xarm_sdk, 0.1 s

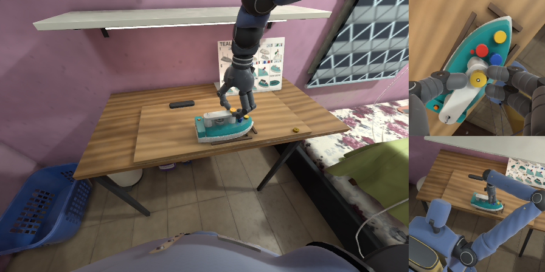R 583 -92 133, 0 1 -100, -72 -70 -1, 25, tips 0 -24 158, 15 23 160, -15 23 160. Base. Head 3 48. Camera 133 0 479, 67 3 -74, 5 -100 0
arm.set_servo_cartesian([583.4, -92.1, 132.7, -179.6, 0.3, -46.0])
arm.set_gripper_position(139)
arm.move_thumb(0.0, -24.5, 158.2)
arm.move_index(15.2, 22.8, 160.4)
arm.move_middle(-15.2, 23.2, 160.3)
base.move(0.0, 0.0, 0.0)
head.move(2.6, 47.9)

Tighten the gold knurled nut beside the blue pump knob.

arm.set_servo_cartesian([582.5, -92.3, 132.6, -179.6, 0.4, -21.0])
arm.set_gripper_position(143)
arm.move_thumb(0.0, -24.7, 158.2)
arm.move_index(15.2, 23.5, 160.5)
arm.move_middle(-15.2, 22.8, 160.4)
